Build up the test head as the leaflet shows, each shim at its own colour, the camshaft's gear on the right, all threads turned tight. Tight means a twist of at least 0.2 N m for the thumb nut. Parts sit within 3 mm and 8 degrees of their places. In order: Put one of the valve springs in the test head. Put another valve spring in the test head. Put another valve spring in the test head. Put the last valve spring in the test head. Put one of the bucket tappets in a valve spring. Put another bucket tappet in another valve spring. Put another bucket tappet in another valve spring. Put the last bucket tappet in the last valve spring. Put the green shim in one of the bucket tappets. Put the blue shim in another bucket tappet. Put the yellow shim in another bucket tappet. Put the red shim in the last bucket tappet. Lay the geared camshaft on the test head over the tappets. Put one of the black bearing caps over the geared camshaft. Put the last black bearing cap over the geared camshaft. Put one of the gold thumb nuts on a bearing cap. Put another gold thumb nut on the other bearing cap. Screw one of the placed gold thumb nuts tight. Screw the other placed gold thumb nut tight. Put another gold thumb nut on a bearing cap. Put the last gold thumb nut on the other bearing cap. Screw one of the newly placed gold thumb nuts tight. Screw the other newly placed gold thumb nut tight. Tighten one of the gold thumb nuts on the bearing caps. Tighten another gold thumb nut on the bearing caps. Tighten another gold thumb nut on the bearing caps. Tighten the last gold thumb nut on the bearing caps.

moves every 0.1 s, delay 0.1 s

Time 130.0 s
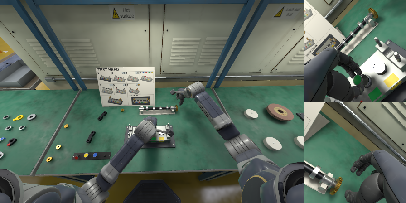C550 R548649379500600500495500600040t515519624i524574626m506574625r490540566l479539560e588614286 L503658327500600500485499401018t515471624i524438626m506437625r490457556l478458551e447637250

L500501499t501495498i499504498m500502499r500500501
Lt501495499l500501501
hold
Lt501494499r500500501
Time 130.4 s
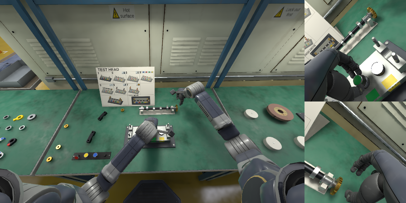C550 R548649379500600500495500600040t515519624i524574626m506574625r490540566l479539560e588614286 L503658327500600500485500401019t515472624i524439625m506438625r490457557l478459552e447637250

L499499499
hold
L498499499
hold
hold
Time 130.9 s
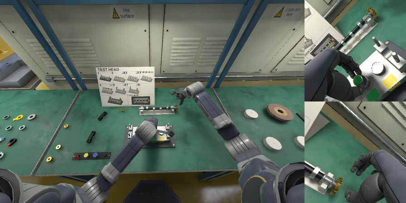C550 R548649379500600500495500600040t515519624i524574626m506574625r490540566l479539560e588614286 L503658327500600500485500401019t515472624i524439625m506438625r490457558l478459552e447637250

hold
L500502499
L500504500
L500505500
L499505499
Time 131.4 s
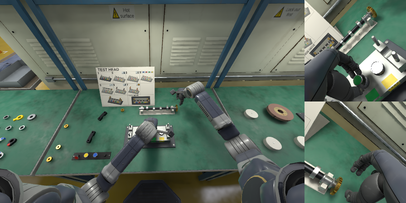C550 R548649379500600500495500600040t515519624i524574626m506574625r490540566l479539560e588614286 L503660327500600500485500401019t515472624i524439625m506438625r490457558l478459552e447637249

L499503499
hold
hold
Lt501495499i499502500m500501500l501500501
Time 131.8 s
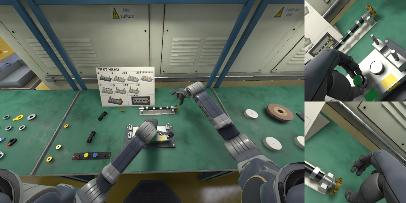C550 R548649379500600500495500600040t515519624i524574626m506574625r490540566l479539560e588614286 L503660327500600500485500401018t516472624i524439625m506438625r490457558l478459552e447637249

Lt500498500i500501500l500500501
Lt500501500i500499500m500499500l500500499
Lt499497500i500501500r500502508l501502507
Lt500492498i499503499m500502499r500502506l501501505
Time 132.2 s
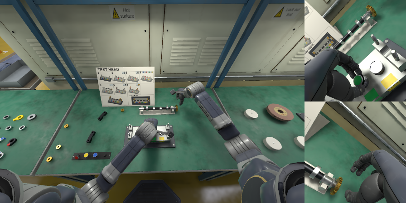C550 R548649379500600500495500600040t515519624i524574626m506574625r490540566l479539560e588614286 L503660327500600500485500401021t516473625i524438625m506437625r490458558l478459553e447637249

Lr500501502l501500502
Li499504499r500500497l500499498
Ll500500498
Lr500500497l500500498
